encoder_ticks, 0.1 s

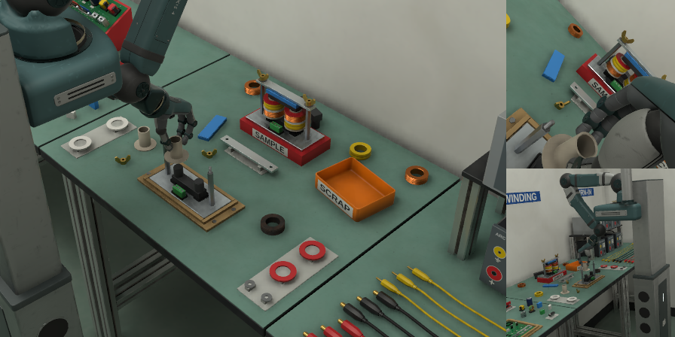R joints -8 76 141 -74 0, 323 50 132, 0 0 -100, 99 13 0, 21, tips 15 27 124, 24 64 125, 6 63 125. Torso joints 916. Base. Camera -419 -1095 1136, 50 60 -62, 76 -65 -1
1962,2914,3654,1201,2047,21,15,27,124,24,64,125,6,63,125,916,0,0,2048

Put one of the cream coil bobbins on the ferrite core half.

1963,2953,3619,1198,2046,6,16,39,121,23,57,123,6,56,122,916,0,0,2048
